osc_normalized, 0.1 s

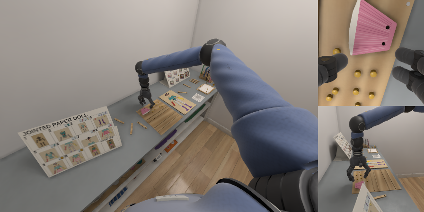R 850 -73 52, 0 -1 -100, 78 62 0, 66, tips 0 -45 172, 15 43 174, -15 43 173. Base. Camera 139 -23 721, 70 -16 -69, -22 -97 0

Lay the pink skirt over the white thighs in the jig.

[-0.030, 0.040, -0.015, -0.013, -0.006, -0.043, 0.14, 0.000, 0.000, 0.000, 0.000, 0.000, 0.000, 0.000, 0.000, 0.000, 0.000, 0.000, 0.000]
